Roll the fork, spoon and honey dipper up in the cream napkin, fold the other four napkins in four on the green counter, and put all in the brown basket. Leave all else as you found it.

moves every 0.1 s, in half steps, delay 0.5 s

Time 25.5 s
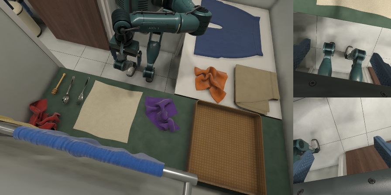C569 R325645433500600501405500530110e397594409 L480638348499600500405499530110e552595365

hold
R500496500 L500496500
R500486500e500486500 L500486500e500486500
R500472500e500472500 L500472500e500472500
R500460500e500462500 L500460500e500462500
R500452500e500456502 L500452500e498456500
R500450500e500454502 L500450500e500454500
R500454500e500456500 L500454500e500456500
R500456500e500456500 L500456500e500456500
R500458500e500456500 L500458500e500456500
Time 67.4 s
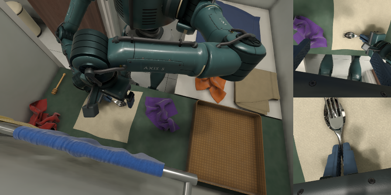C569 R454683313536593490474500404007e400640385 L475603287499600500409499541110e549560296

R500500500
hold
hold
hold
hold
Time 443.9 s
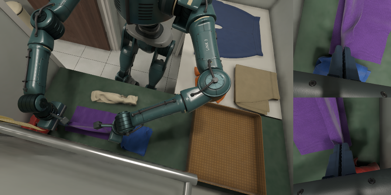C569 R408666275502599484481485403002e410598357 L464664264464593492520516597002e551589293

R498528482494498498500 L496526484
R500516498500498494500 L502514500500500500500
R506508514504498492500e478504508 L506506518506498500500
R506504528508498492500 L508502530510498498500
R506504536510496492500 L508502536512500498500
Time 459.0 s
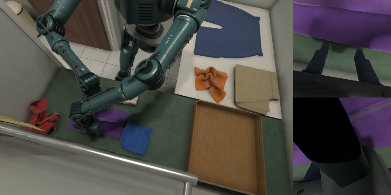C569 R442679297495595470401500516060e399615371 L437678267496597476598500482047e504598306

R496508482486492502503 L502510504506498500500
R496506486490494500500 L500508502
R498504492492496500500 L500506502502500498500
R498502496 L500504502502500500500
hold
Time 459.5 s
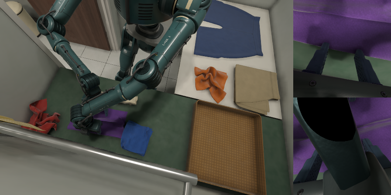C569 R441682291497589454400500507073e397617374 L437682269497598482599500484047e502602308

L502500498500500500500
hold
hold
L500502500
L500506500
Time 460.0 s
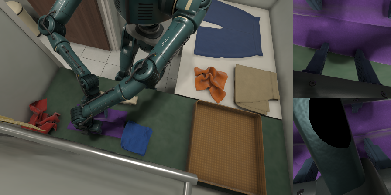C569 R440683289498586449400500504076e397618375 L437684269497599484599500484047e501603310

L500508500
L500500500
hold
hold
hold
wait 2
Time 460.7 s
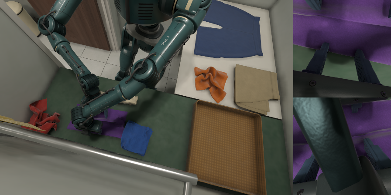C569 R440683289498586449400500504076e397618375 L437684269497599484599500484047e501604310

hold
L500504500
hold
L500506500
hold
hold
hold
L502508498
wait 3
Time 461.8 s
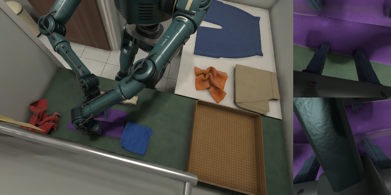C569 R440683289498586449400500504076e397618375 L437684269497599484599500484047e501604310

hold
R500502500
R500506500
R500508500
R500506498
R500506498
R500506498
R498506500
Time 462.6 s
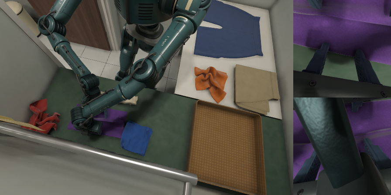C569 R440683289498586449400500504076e397619375 L437684269497599484599500484047e501604310

R498506500
R500506500
R500506498
R500506498
R500508500
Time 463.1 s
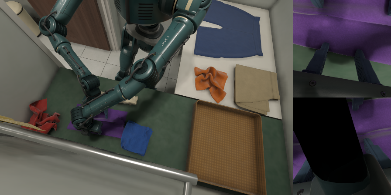C569 R440685289498586449400500504076e398619375 L437684269497599484599500484047e501604310

R500508500
R500506500 L502508502
R500506500
R500508500
R500500500
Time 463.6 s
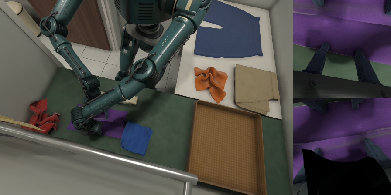C569 R440686289498586449400500504076e398620375 L437684269497599484599500484047e501604310

hold
R498502498
hold
hold
hold
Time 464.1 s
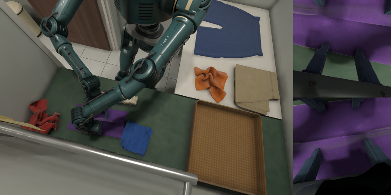C569 R440687289498586449400500504076e398620376 L437684269497599484599500484047e501604310

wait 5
R500504504
R500504508
R502502512
R504502512
R502504512
R502504512
R502502512
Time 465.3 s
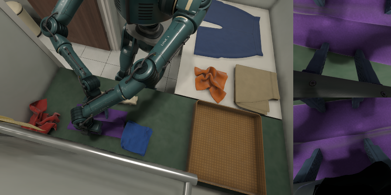C569 R440687290498586448400500504076e398621376 L437684269497599484599500484047e501604310

R502502512
R502504510
R502504510
R500502512
R500502512
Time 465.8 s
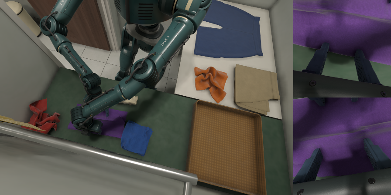C569 R441687293498586448400500504076e396621378 L437684269497599484599500484047e501604310

R500504508
hold
hold
R500496500502500500497
R500490500502500500490
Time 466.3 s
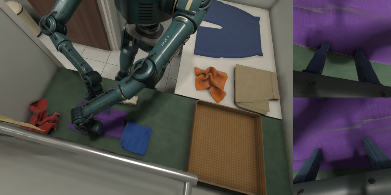C569 R441687296498586449400500504076e395622380 L437684269497599484599500484047e501604310

R500488500506502500500
R500492502510506498481
R502494504516508498500
R502498510522508498475
R504500512524508498500
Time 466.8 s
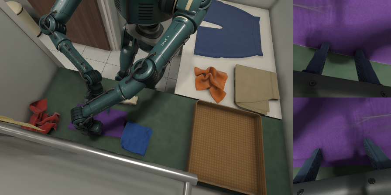C569 R441686297498586449400500504076e395621380 L437684269497599484599500484047e501604310

R502502510520508498487
R502502508514508498500
R502502506510504500500
R500502504506502500500
hold
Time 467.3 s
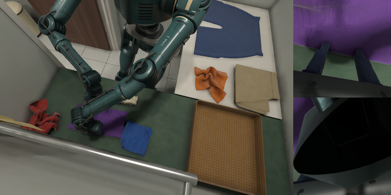C569 R441684299497592462400500510056e397619376 L437684269497599484599500484047e501604310

hold
hold
hold
hold
R500502500
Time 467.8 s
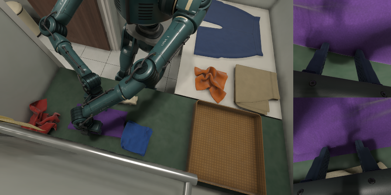C569 R442685301496596471401500514048e398618374 L437684269497599484599500484047e501604310

R500506502
R502508504
R502506502
R500506500
R500506500
R500506500
R500506498
R500508498
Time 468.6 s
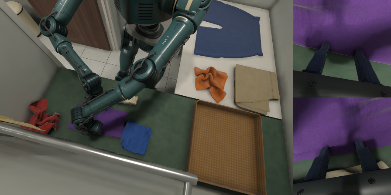C569 R442686301496596471401500514048e398619374 L437684269497599484599500484047e501604310

R500508500
R500506500
R500500500
hold
hold
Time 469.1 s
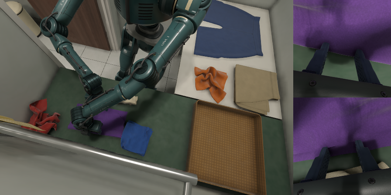C569 R442687301496596471401500514048e399620375 L437684269497599484599500484047e501604310

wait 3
R500502500
R500504498
R500506498
R500508498
R500508498500500500495 L502508500500500500495
hold
R500506500
hold
R500508502502500500496 L500504498500500498497
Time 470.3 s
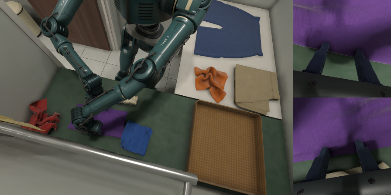C569 R442687301496596471401500514048e399620374 L437684269497599484599500484047e501604310

hold
L500506498
hold
R500508502500500500496 L498502500500500500495
L498502500
